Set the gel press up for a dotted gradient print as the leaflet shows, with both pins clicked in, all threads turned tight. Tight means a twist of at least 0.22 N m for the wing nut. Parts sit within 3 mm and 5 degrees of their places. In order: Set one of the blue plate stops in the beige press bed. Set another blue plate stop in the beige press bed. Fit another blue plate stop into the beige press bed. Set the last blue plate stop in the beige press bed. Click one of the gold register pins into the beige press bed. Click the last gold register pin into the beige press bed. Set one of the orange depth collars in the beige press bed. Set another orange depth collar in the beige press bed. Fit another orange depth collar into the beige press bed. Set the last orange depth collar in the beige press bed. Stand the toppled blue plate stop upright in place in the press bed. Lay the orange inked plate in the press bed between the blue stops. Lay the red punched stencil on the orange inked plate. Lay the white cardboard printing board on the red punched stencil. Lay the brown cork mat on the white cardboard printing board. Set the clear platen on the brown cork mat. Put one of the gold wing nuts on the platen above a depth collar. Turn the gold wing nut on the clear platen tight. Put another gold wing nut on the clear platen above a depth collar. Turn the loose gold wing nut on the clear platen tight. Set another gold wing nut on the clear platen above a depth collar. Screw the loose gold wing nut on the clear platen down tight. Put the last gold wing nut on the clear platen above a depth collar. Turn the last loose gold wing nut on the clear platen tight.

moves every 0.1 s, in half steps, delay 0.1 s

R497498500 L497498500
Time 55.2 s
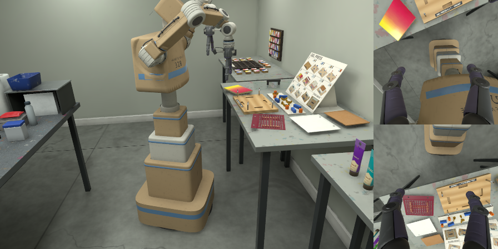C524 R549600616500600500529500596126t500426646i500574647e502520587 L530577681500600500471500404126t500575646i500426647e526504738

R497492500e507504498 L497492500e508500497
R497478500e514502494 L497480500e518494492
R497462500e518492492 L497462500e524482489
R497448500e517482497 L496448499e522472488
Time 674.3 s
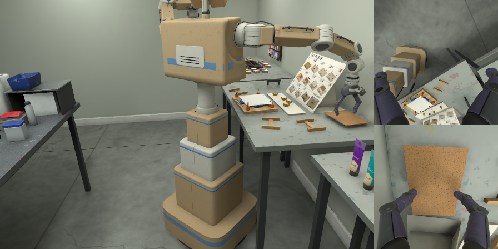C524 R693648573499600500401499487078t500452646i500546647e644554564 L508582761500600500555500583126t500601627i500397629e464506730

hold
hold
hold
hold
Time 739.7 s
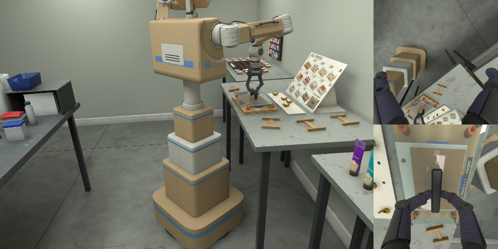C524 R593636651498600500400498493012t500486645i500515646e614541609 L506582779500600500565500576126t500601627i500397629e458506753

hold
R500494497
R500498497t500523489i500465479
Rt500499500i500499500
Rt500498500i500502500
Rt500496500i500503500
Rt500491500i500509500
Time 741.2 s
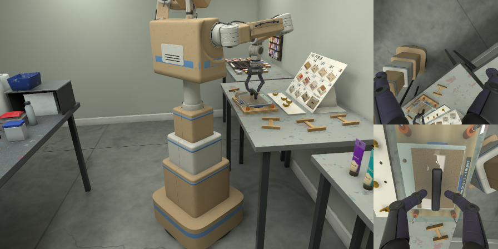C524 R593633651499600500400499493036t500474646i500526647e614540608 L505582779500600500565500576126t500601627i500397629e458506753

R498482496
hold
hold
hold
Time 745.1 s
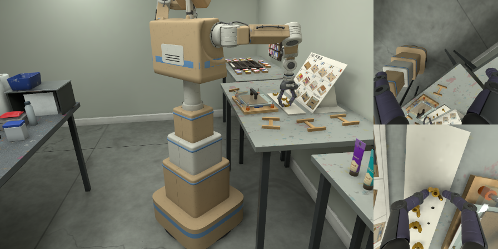C524 R636653629500600500402500479027t500478646i500521647e618550589 L505582779500600500565500576126t500601627i500397629e458506753

Ri500495500
Rt500505500i500495500
Rt500505500i500495500
Ri500495500
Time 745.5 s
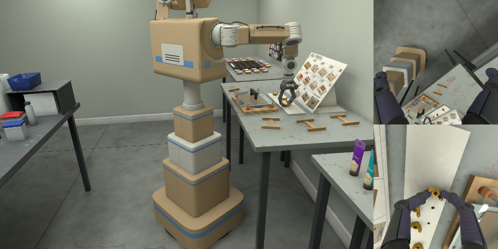C524 R636653629500600500402500479015t500484646i500516647e619550589 L506582779500600500565500576126t500601627i500397629e458506753

Rt500502499i500496498
Rt500505497i500490495
Rt500509496i500484493
Rt500511495i500484493
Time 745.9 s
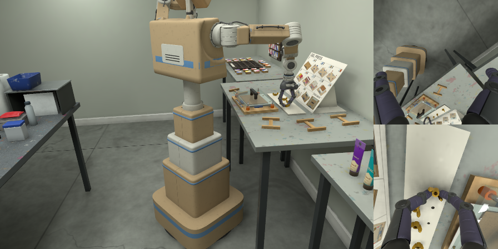C524 R636653629500600500402500479013t500485646i500514646e619550589 L506582779500600500565500576126t500601627i500397629e458506753

R499492499t500509496i500488495
R499468499t500506498i500493498
R499438499t500504499i500495498
R497410497i500494498e498444487
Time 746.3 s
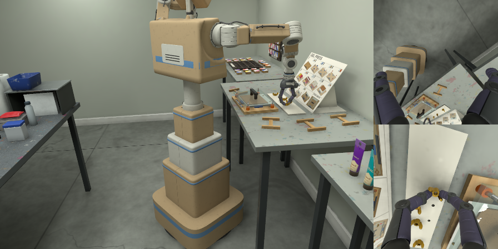C524 R636649629500600500402500479012t500485645i500514646e619548588 L506582779500600500565500576126t500601626i500397629e458506753

R491396495500498500500i500493497
R470404488499486501500t500506498i500491497
R447422481499474501500t500507497i500489496
R430454473499468501500t500508497i500488496
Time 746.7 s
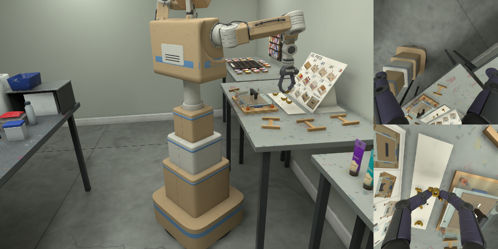C524 R632630628500600500404500473013t500485646i500514646e618537582 L505582779500600500565500576126t500601627i500397629e458506753

R421482471499464501500t500509496i500487494
R420512472499462501500t500510496i500485494
R428532475499466501500
R454544482499478501500t500508497i500488495
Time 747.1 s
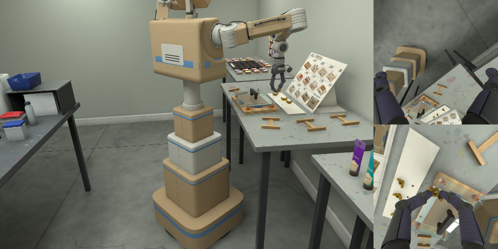C524 R617628623501600500414500449011t500486645i500513646e617534575 L505582779500600500565500576126t500601627i500397629e458506753

R478544491t500505498i500493497e505522510
R493528496501498501500t500504499i500495498e502512510
R497510497
Ri500494498
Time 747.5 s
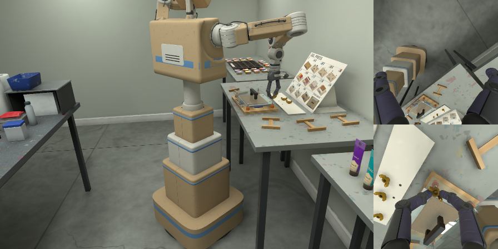C524 R613636621500600500418500443012t500485646i500514646e618538576 L506582779500600500565500576126t500601627i500397629e458506753

hold
hold
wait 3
R497500500
R499504501
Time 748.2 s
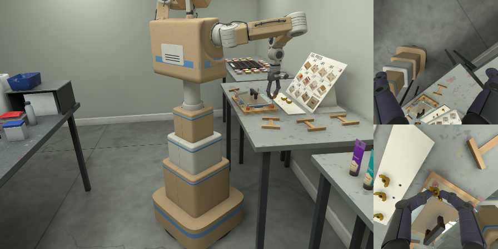C524 R613636621500600500417500444013t500485646i500514646e618538575 L506582779500600500565500576126t500601627i500397629e458506753

R499508501
R499508501
R497508500
R499508499
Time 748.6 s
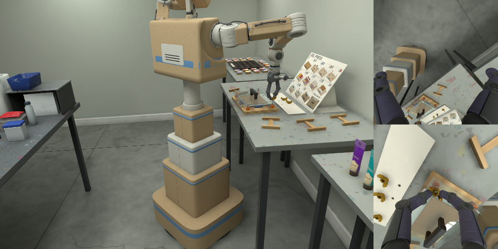C524 R613638622500600500417500444013t500485646i500514646e618539576 L506582779500600500565500576126t500601627i500397629e458506753

R499508499
R499508499
R499510499
R499510499
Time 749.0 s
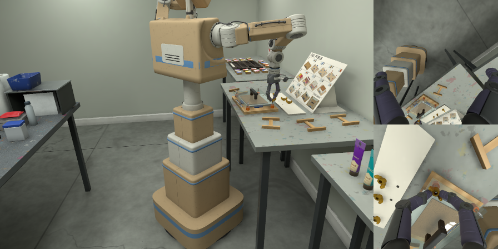C524 R613640622500600500417500444012t500485646i500514646e618540577 L506582779500600500565500576126t500601627i500397629e458506753

R499506499
R499498499t500504498i500492497
Rt500505498i500491497
hold
hold
